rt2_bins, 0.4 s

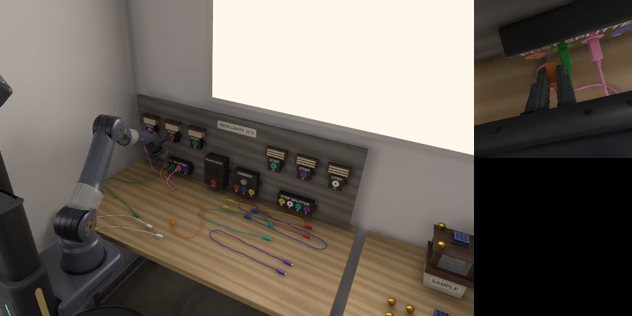R 707 114 82, 47 0 -88, 1 -100 0, 12. Base. Camera -563 -925 1037, 78 38 -49, 46 -89 4

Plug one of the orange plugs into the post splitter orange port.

0 129 144 118 128 128 128 255 128 128 128
